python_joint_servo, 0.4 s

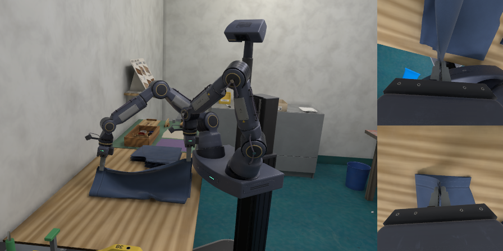R joints -6 55 -17 67 -6 48 23, 642 -242 109, 17 1 -99, -40 -91 -8, 5. L joints -34 29 18 122 -29 51 49, 276 -6 191, 1 2 -100, -40 -92 -2, 3. Torso joints 553. Base. Camera 906 1148 716, -46 -85 -26, -88 47 4
right.servo_j([-0.104, 0.963, -0.305, 1.165, -0.107, 0.838, 0.400])
right.gripper.move(0.005)
left.servo_j([-0.586, 0.503, 0.306, 2.121, -0.509, 0.893, 0.854])
left.gripper.move(0.003)
torso.move(0.553)
base.move(0.000, 0.000, 0.000)

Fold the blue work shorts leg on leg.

right.servo_j([0.091, 0.872, -0.128, 1.325, 0.016, 0.614, 0.218])
right.gripper.move(0.000)
left.servo_j([-0.680, 0.558, 0.305, 2.076, -0.539, 0.943, 0.930])
left.gripper.move(0.006)
